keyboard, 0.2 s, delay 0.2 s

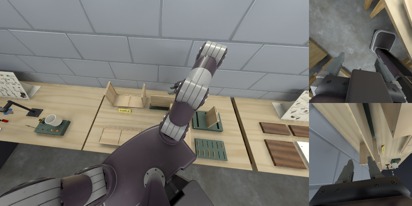R 131 672 502, -58 75 32, -35 12 -93, 42. L -474 654 -193, 0 100 0, 82 0 57, 94. Base. Head -34 60. Camera 1734, 0 87 50, 100 0 0

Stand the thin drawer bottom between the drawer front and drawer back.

R> d8 s2 k2 q3 l1
